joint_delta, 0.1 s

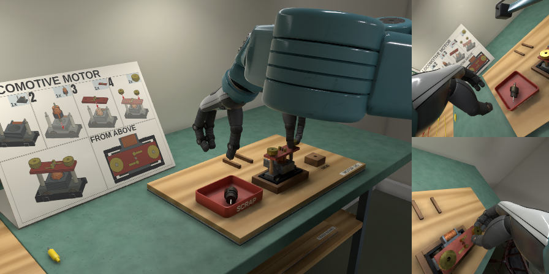R joints 98 -5 -99 69 75 -114 150, 507 -29 113, 0 0 -100, 19 -98 0, 17, tips 14 31 124, 24 63 125, 6 62 124. L joints 115 56 -110 113 66 -58 58, 535 233 170, 0 0 -100, -99 15 0, 42, tips 15 -18 124, 24 -75 125, 7 -75 125. Torso joints 296. Base. Camera 114 822 472, 57 -74 -36, -79 -61 1

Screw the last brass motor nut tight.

R510442466346615481609485t504516495i498492497m500494498 L502500501500502498499501t500499500i500500500m500500500 T499 B500500500
